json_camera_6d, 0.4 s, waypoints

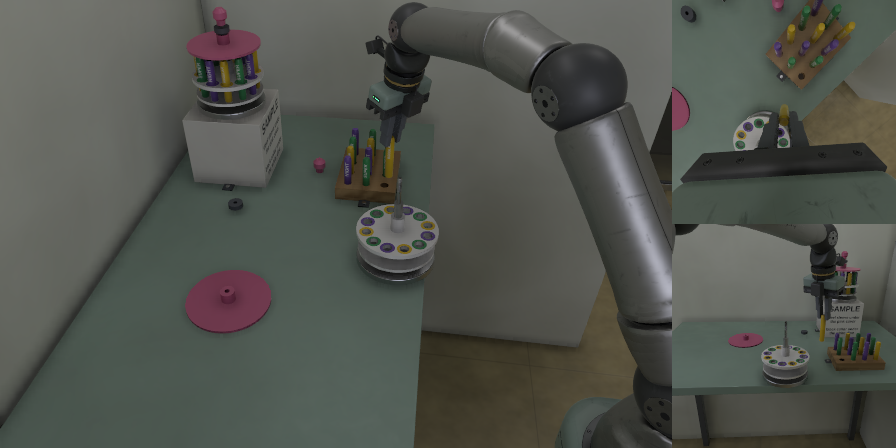R 103 -164 1116, -9 68 73, 78 -40 48, 15. Base. Camera 767, -2 -78 -62
{"arm": {"position": [0.103, -0.164, 1.116], "rotation": [-0.620, -0.609, 0.494, 0.779, -0.404, 0.479], "gripper": 0.015}, "base": [0.000, 0.000, 0.000]}

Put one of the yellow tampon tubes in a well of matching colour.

{"arm": {"position": [0.104, -0.112, 1.075], "rotation": [-0.621, -0.606, 0.496, 0.778, -0.405, 0.480], "gripper": 0.014}, "base": [0.000, 0.000, 0.000]}
